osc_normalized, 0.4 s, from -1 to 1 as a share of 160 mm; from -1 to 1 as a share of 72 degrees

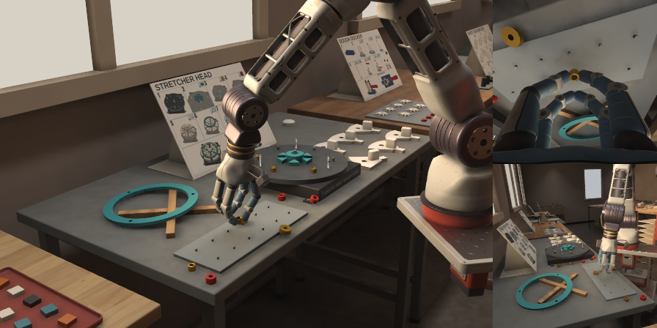R 836 22 60, 10 -15 -98, 84 54 0, 10, tips 18 -14 146, 18 13 146, -18 5 145, -18 -6 145. Base. Camera 954 1147 584, -12 -93 -34, -99 14 -2

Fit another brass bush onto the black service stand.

[-0.382, -0.403, 0.096, 0.000, 0.000, 0.000, 1.00, 0.000, 0.000, 0.000, 0.000, 0.000, 0.000, 0.000, 0.000, 0.000, 0.000, 0.000, 0.000, 0.000, 0.000, 0.000]
